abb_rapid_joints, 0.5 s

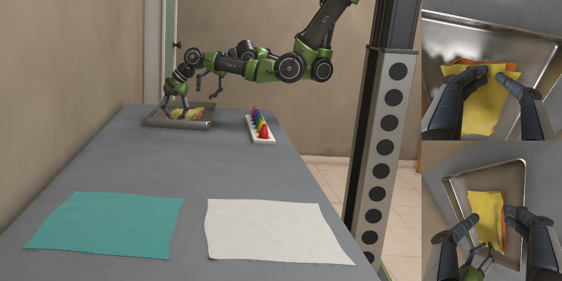R joints -23 -2 110 -30 -49 -147, 575 -80 96, 42 0 -91, -91 5 -42, 44, tips 0 -31 146, 12 30 147, -12 30 147. L joints -12 23 74 -12 -59 -161, 665 121 25, 0 0 -100, 100 8 0, 12, tips 0 15 145, 12 -14 146, -12 -14 146. Torso joints 675. Base. Camera 398 1665 397, 8 -96 -28, -99 -10 5
T_ROB_R: MoveAbsJ [-23.2,-1.8,109.5,-30.2,-49.1,-146.6], vmax, fine, tool0;
T_ROB_R: g_MoveTo 43.9;
T_ROB_R: Set_thumb [0.0,-30.9,145.8];
T_ROB_R: Set_index [11.5,30.2,146.9];
T_ROB_R: Set_middle [-11.5,30.2,146.6];
T_ROB_L: MoveAbsJ [-11.5,22.6,74.3,-12.0,-58.7,-161.0], vmax, fine, tool0;
T_ROB_L: g_MoveTo 12.0;
T_ROB_L: Set_thumb [0.0,14.8,145.1];
T_ROB_L: Set_index [11.5,-14.2,146.3];
T_ROB_L: Set_middle [-11.5,-14.3,146.4];
Set_torso [675.2];
Set_base [0.0,0.0,0.0];

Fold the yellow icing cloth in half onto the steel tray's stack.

T_ROB_R: MoveAbsJ [-23.1,-1.4,109.6,-29.9,-49.5,-147.0], vmax, fine, tool0;
T_ROB_R: g_MoveTo 44.1;
T_ROB_R: Set_thumb [0.0,-30.9,145.7];
T_ROB_R: Set_index [11.5,30.3,146.8];
T_ROB_R: Set_middle [-11.5,30.3,146.5];
T_ROB_L: MoveAbsJ [-11.6,22.9,74.2,-12.0,-58.9,-161.0], vmax, fine, tool0;
T_ROB_L: g_MoveTo 16.0;
T_ROB_L: Set_thumb [0.0,17.5,146.1];
T_ROB_L: Set_index [11.5,-15.4,147.3];
T_ROB_L: Set_middle [-11.5,-14.2,146.5];
